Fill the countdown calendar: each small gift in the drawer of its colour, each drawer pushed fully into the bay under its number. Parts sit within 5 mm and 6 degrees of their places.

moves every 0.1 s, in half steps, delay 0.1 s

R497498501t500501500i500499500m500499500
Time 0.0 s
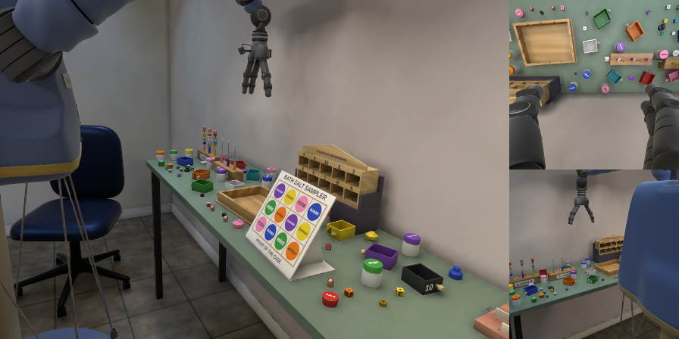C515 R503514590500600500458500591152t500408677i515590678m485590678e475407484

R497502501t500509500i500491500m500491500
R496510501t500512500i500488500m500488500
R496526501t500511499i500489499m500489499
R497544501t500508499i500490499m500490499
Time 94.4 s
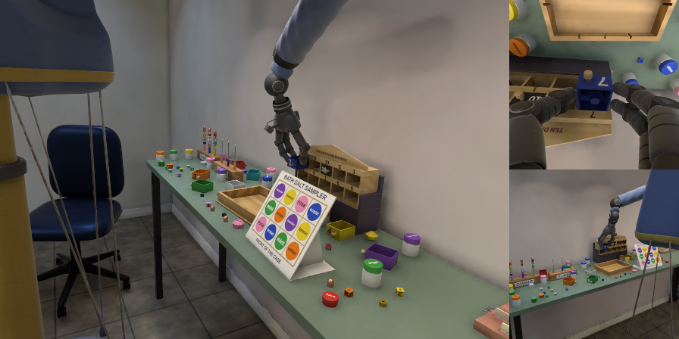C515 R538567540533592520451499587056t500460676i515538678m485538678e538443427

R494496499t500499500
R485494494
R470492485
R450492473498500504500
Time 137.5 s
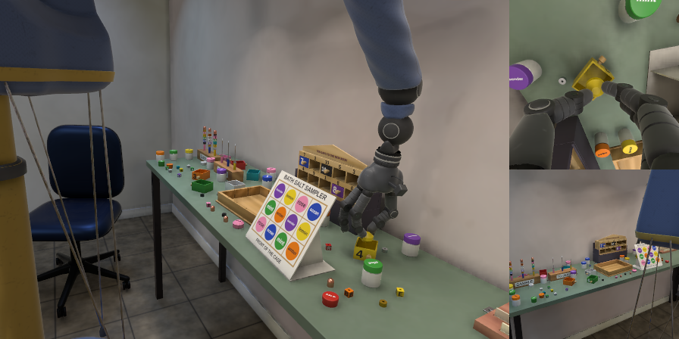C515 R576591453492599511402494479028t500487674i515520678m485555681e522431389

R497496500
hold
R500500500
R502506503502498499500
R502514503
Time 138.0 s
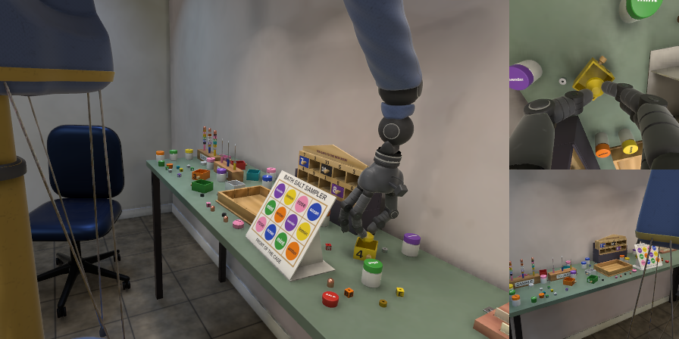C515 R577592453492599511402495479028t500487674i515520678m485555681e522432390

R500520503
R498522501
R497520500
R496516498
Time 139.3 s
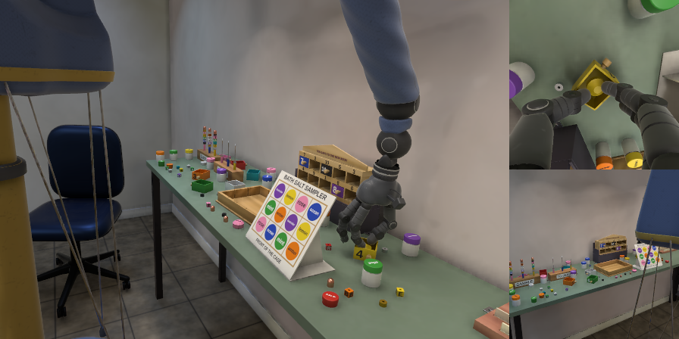C515 R576598454492599511403495478032t500482676i515521678m485551678e524435392

R498472497502508499500m500488500
R496480495504520499500m500488500
R494488492506538498500m500488500
R494492487509552495500m500488500
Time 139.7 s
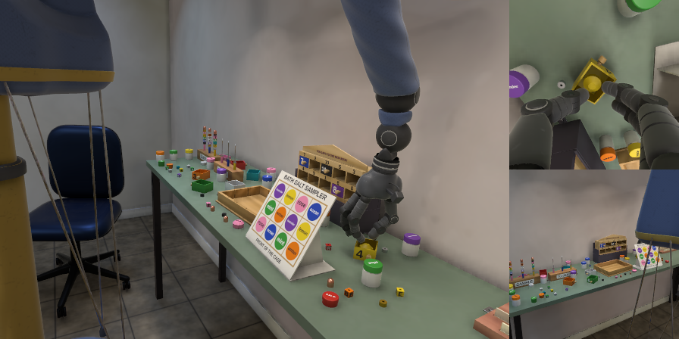C515 R576594452497599515400497498025t500480676i515521678m485535678e521431389

R493494482511560494500m500488500
R491496482511562494500m500488500
R492496486508548494500m500500499
R494496489505528496500t500507497i500494498m500497498
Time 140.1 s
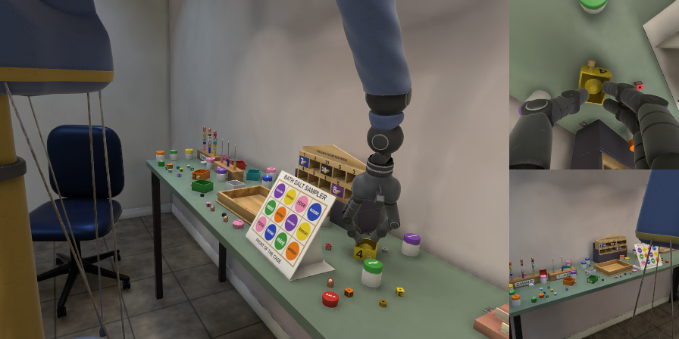C515 R575594449508598520407500536020t500481676i515521678m485525678e518426383

R498496494503512498500t500499500i500498500m500496500
R498498497502504499500t500498501m500497501e498512494
Rm500497501e498516494
Rt500501500m500499500
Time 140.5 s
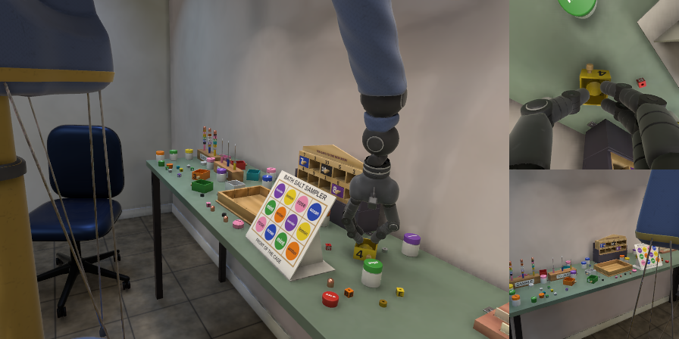C515 R576594449509597521408500539017t500480676i515519678m485522678e516426381

Rt500508497i500494498m500494498
Rt500494500i500505500m500502500
Rt500483501i500515501m500512501
R497498500t500474502i500524501m500521501
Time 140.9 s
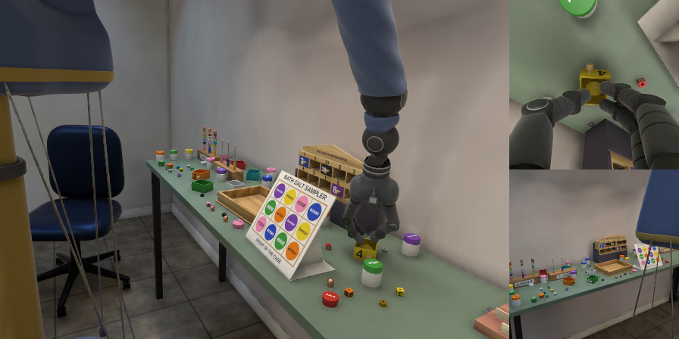C515 R575594449509597521408500539025t500476676i515523678m485523678e516426381

R497500500t500481500i500519500m500519500
R497500500498500501500t500489500i500511500
Rm500505500
R498500501
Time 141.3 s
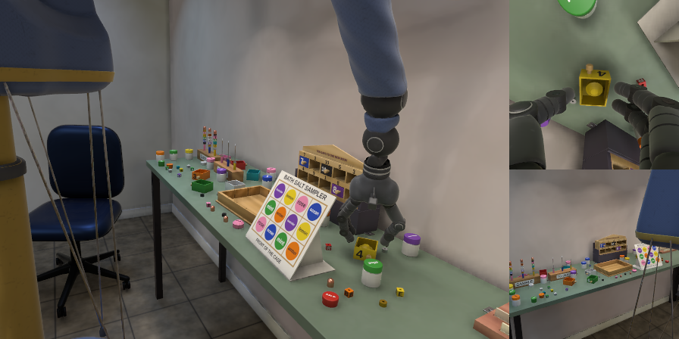C515 R575595449508598520408500539062t500457677i515541678m485542678e516427381

R497506500
R497512500
R497520500
R497528500
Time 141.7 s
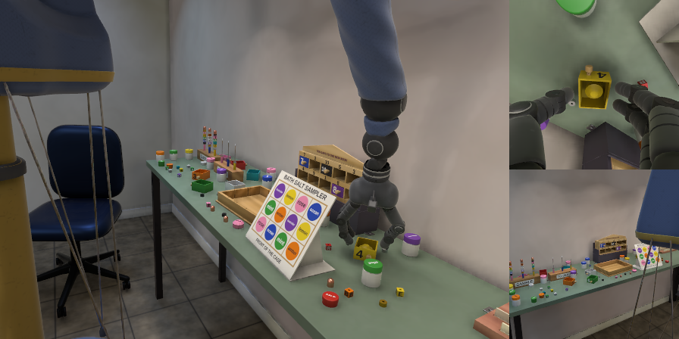C515 R575598449508598520408500539063t500457677i515542678m485542678e518428383

R497524500
R498516501
hold
hold
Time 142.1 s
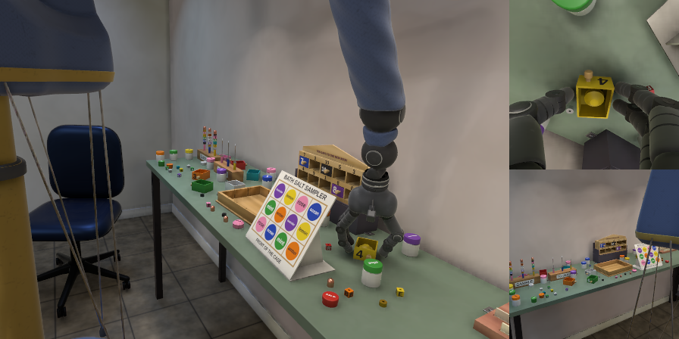C515 R576603449508598520408500539063t500457677i515542678m485542678e519430385

R496496498
hold
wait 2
Rt500505500i500495500m500495500
hold
